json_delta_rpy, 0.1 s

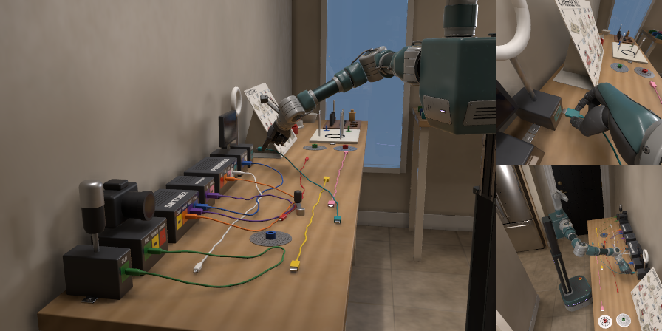R 423 -666 74, 49 -22 -84, -36 -93 3, 4, tips 17 34 124, 17 61 125, 7 45 63, -10 43 56, -22 41 51. Base. Camera 708 1234 454, -11 -97 -23, -99 12 -2

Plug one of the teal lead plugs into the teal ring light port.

{"arm": {"position": {"x": -0.1, "y": 0.2, "z": -4.7}, "grip": 0.00, "thumb": {"thumb_x": -0.4, "thumb_y": -7.7, "thumb_z": 4.0}, "index": {"index_x": -1.2, "index_y": 7.1, "index_z": 4.1}, "little": {"little_x": -0.4, "little_y": 1.0, "little_z": -1.1}}}
